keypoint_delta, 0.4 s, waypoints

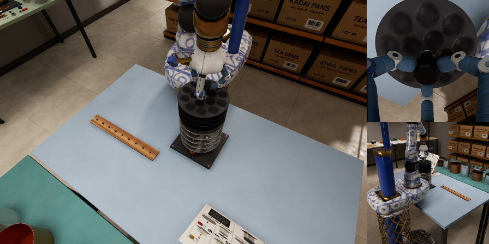R 53 415 413, 0 100 1, 37 -1 93, 29, tips 0 -24 132, 19 10 132, -19 10 132. Base. Camera 1515, -2 82 58, 100 3 0

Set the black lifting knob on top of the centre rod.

R500511499504499514493500487t500503499i497497498m503498498 B500499500
